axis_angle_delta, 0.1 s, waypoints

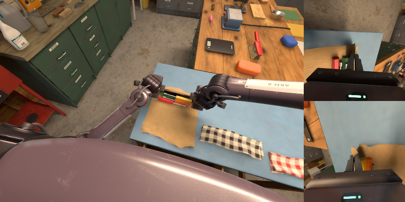R 540 -118 945, 58 -2 -81, -81 3 -58, 3. L 551 100 945, 58 -2 -81, 81 -3 58, 3. Base. Camera 121 18 1518, 50 14 -86, 27 -96 0

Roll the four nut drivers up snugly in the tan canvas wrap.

right position: -0.2 0.1 0.0; rotation: -0.04 -1.00 0.00 1.5; gripper: 0.5
left position: -0.4 0.1 0.0; rotation: -0.04 -1.00 0.00 1.5; gripper: 0.0
base: 0.0 0.0 0.0
